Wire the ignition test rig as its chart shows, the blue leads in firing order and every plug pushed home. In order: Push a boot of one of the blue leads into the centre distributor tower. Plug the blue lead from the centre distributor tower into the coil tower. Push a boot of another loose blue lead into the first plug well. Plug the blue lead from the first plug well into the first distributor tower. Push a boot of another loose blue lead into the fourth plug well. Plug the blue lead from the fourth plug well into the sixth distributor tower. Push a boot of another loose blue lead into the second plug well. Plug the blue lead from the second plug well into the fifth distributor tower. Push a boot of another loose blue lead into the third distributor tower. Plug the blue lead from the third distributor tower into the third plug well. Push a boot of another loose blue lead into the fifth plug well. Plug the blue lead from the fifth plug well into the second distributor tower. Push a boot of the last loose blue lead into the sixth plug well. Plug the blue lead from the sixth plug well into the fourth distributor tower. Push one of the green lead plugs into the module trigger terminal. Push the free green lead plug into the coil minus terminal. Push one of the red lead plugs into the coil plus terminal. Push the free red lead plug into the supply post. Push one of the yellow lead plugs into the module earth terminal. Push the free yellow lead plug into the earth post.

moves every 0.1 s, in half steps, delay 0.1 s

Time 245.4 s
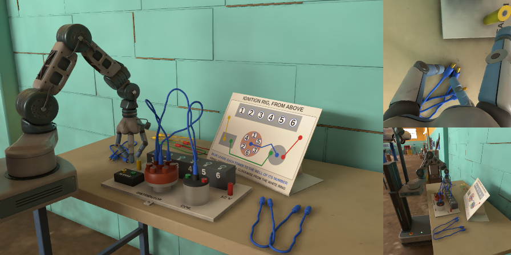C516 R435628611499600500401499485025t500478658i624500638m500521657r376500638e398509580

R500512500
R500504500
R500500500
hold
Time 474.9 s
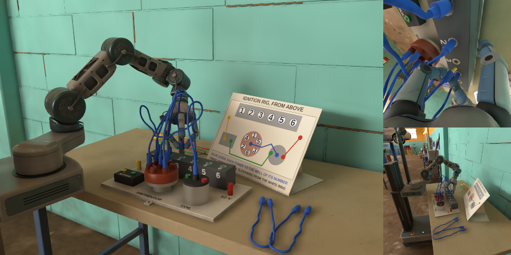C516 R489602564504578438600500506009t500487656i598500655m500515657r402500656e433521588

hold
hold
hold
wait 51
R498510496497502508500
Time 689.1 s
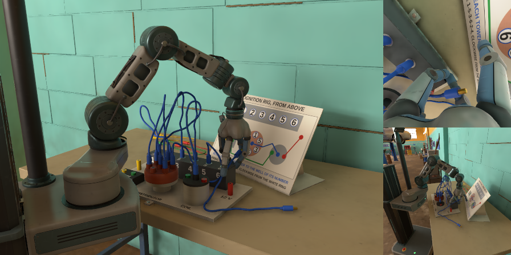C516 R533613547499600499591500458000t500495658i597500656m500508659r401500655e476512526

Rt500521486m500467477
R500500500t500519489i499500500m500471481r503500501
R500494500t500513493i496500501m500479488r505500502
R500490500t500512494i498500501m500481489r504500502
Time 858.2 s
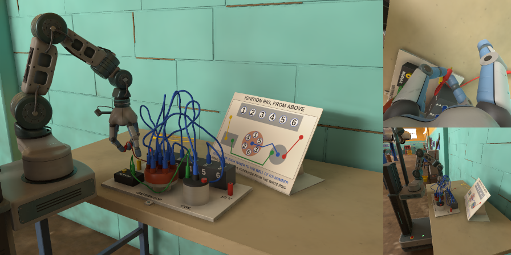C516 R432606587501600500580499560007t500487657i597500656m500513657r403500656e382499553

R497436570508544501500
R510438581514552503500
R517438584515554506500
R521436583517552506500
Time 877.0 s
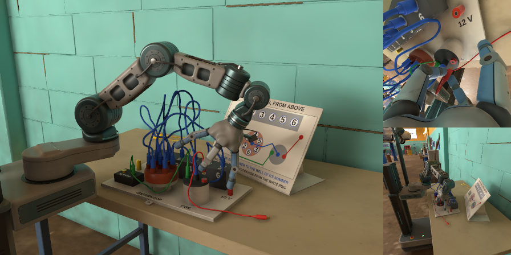C516 R507600509445582514473498404007t500487657i597500656m500513657r403500656e477523516

hold
hold
hold
R510506501506502497500
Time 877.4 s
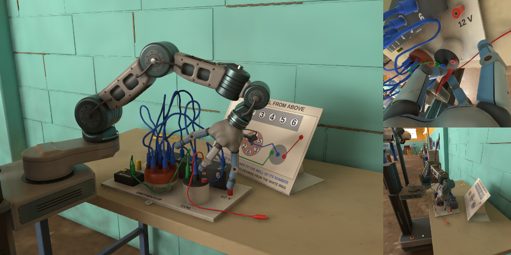C516 R507600509445582514473498404007t500487657i597500656m500513657r403500656e477523516

R514512501513504493500
R507514507511504493500
R500514502507502495500
R496512500
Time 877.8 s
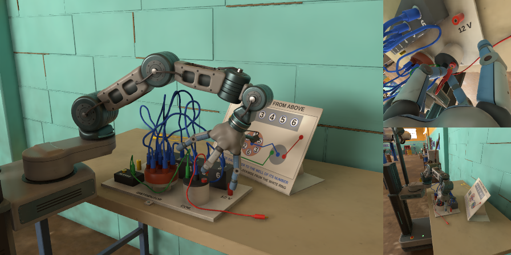C516 R509602509449583521470506405007t500487657i597500656m500513657r403500656e477532520

R492510501
R492508499
R494506497
R498506500
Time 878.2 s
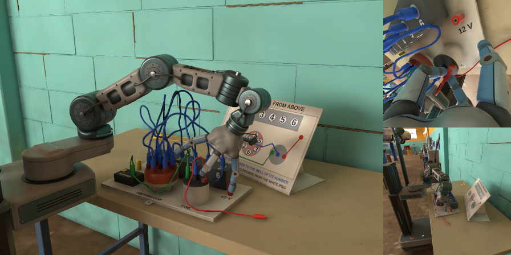C516 R507604509449583522470507405007t500487657i597500656m500513657r403500656e476532520

R500510500
R502510500
hold
hold
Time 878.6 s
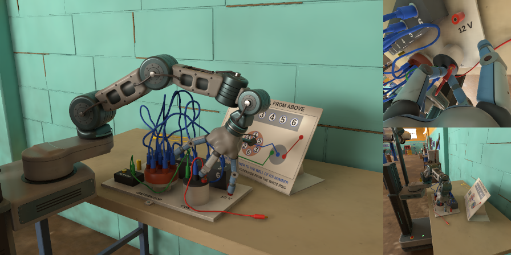C516 R507604509449583522470507405007t500487657i597500656m500512657r403500656e476532520

hold
hold
hold
hold
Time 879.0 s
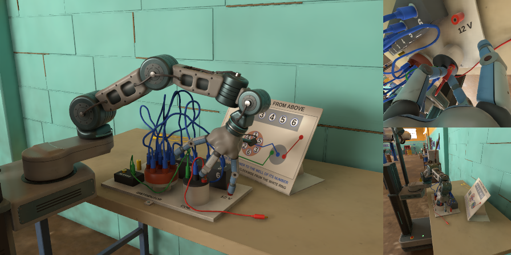C516 R507604509449583522470507405006t500487657i597500656m500512656r403500656e476532520

hold
R500502500
R500498500500500502500
R500496502495498512500
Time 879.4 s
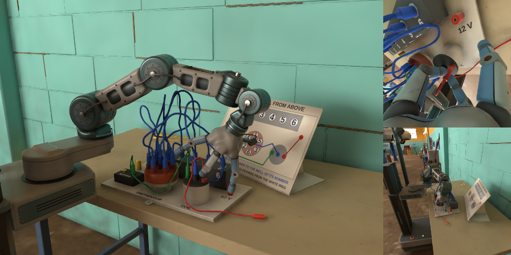C516 R507604509449583522470507405007t500487657i597500656m500512657r403500656e476532520

R498494502492496519500
R498496500495496514500
hold
R498498502500500500500
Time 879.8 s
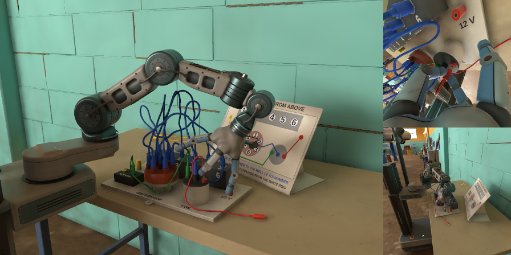C516 R507603509441579517472500404007t500487657i597500656m500513657r403500656e480528517

hold
hold
R498502500
R496506502
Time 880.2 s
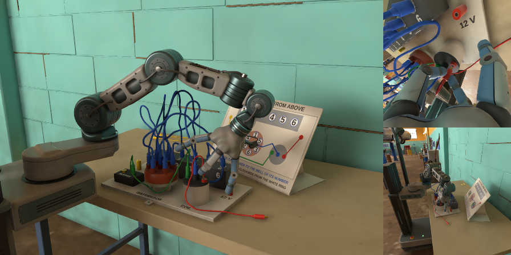C516 R506603509441579517472500404007t500487657i597500656m500513657r403500656e480528517

R496508500
R498508500
R498508500
R500510500
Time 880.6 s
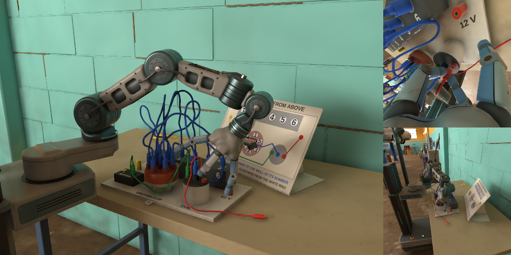C516 R506604509441579518472500404007t500487657i597500656m500512657r403500656e480528517

R500510500
hold
hold
R500510502
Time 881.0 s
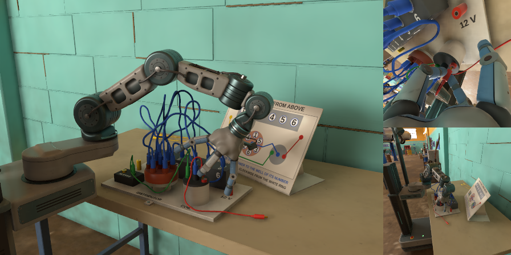C516 R506604509441579518472501404007t500487657i597500656m500512657r403500656e480528517

R500508502
R500504500
R502500500
R502500500
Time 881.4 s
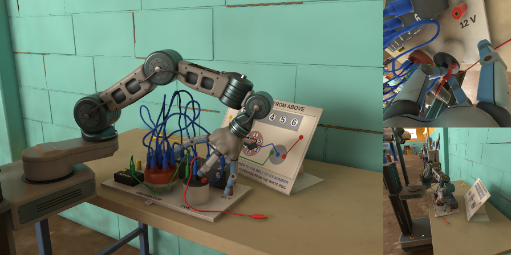C516 R506604509441579518472500404007t500487657i597500656m500512657r403500656e480528517

R502500500
R502504498
R502508498
R502510500
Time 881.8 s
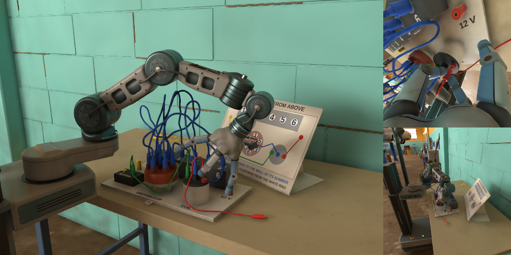C516 R506604509441579518472500404007t500487657i597500656m500512657r403500656e480529517

R502510500
hold
hold
R500506500
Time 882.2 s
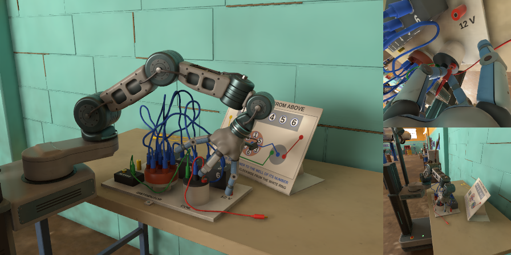C516 R507604509441579518472500404007t500487657i597500656m500512657r403500656e480529517

R500500500
R500496500
R500494500
R502496498
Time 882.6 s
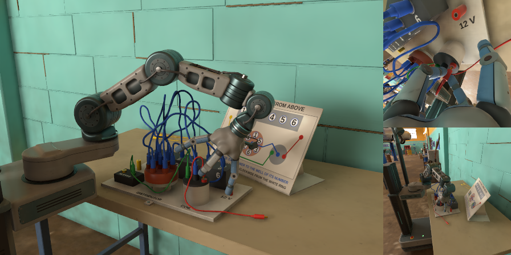C516 R507604509441579517472500404007t500487657i597500656m500513657r403500656e480528517

R502500498
R502506500
R500508500
R500508500
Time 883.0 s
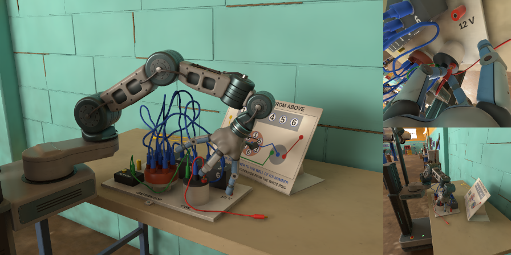C516 R507604509441579517472500404007t500487657i597500656m500513657r403500656e480529517

R500508500
R500506500
hold
hold
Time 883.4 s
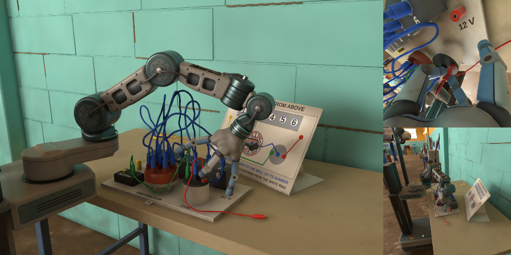C516 R507605509441579518472500404007t500487657i597500656m500513657r403500656e481529517

R500510500t500517490i502500499m500476485r497500499
R500516500t500522486m500469478r498500499
R500520498t500522485i501500500m500468477r499500500
R502522498
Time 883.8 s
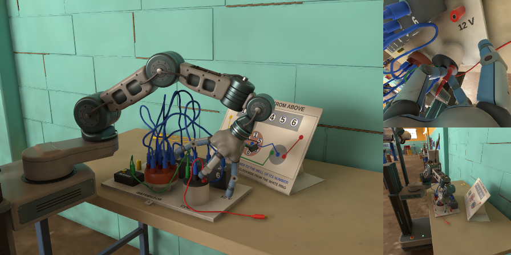C516 R507606509441579518472501404006t500488656i599500655m500512657r401500655e481530517

R502520500t500521487i499500500r501500501
R500514500
hold
hold
